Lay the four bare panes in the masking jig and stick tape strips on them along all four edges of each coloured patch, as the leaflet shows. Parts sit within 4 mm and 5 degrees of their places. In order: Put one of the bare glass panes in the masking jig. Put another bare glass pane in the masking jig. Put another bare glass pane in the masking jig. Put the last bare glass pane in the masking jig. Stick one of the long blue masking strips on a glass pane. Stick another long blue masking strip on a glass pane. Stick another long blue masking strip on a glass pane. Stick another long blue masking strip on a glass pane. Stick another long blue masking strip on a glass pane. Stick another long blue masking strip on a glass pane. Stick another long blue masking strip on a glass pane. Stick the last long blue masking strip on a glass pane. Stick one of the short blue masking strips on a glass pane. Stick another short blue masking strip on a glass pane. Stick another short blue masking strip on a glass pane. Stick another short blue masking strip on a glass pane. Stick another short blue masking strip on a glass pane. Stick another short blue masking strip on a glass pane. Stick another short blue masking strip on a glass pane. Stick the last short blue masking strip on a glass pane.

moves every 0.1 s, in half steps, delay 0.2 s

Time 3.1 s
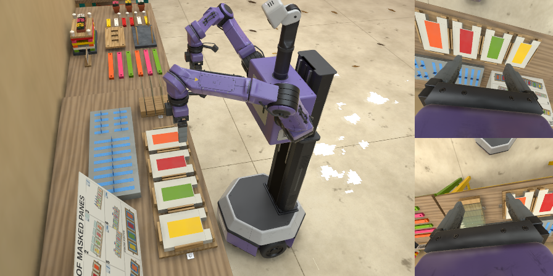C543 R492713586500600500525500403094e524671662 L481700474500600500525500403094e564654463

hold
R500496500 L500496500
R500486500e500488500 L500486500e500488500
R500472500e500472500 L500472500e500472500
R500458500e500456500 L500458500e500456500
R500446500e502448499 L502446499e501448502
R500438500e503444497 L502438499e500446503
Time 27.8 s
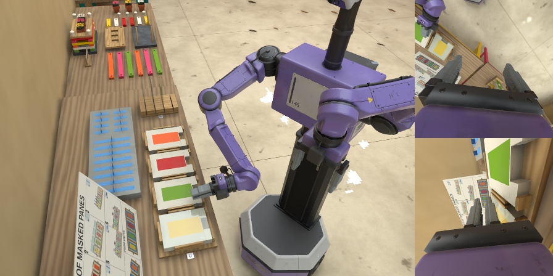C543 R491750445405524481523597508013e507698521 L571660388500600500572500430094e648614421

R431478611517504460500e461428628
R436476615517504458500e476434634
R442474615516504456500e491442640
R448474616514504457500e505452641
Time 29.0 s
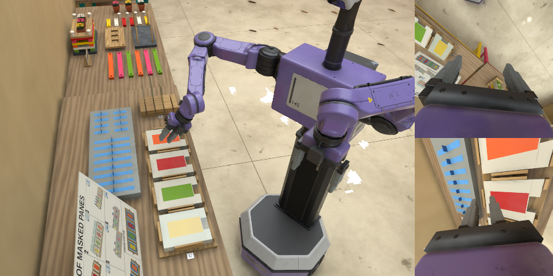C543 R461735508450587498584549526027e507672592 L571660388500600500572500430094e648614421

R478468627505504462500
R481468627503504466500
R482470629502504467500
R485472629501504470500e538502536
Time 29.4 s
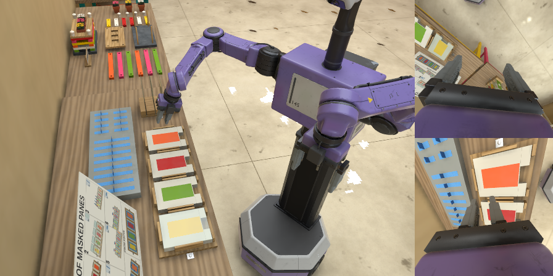C543 R458730527469595502592530525027e514673601 L571660388500600500572500430094e648614421

R485474629501504473500
R485476629501502476500
R485476629499502480500
R485478629499502483500
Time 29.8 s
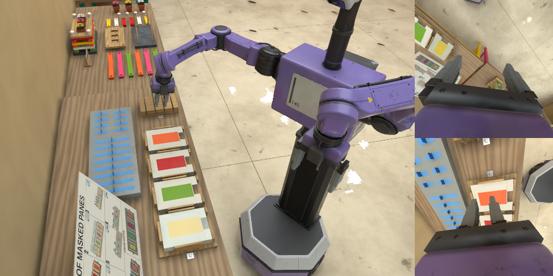C543 R455725550487599503596512524027e521674608 L571660388500600500572500430094e648614421

R484480632499502486500
R484484632498502488500
R483486628499502493500
R485488621499500496500
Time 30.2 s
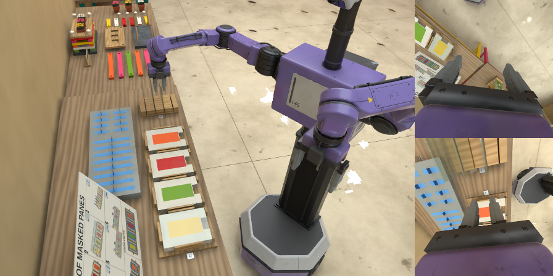C543 R452721575499600502597501523027e527675612 L571660388500600500572500430094e648614421

R487490604
R490492579
R492496550
hold
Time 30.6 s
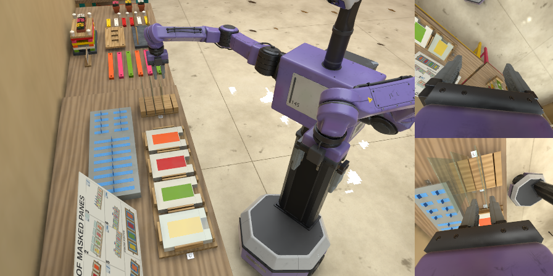C543 R449719596502600500597498523027e529676613 L571660388500600500572500430094e648614421

hold
hold
R500514500500500500500
R500528500
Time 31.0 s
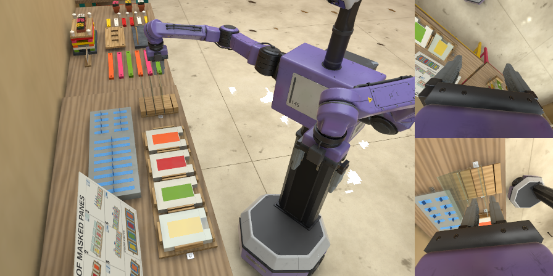C543 R448719600502600501597498523027e529676613 L571660388500600500572500430094e648614421

R500544500
R500548500
R500546500
R501536502
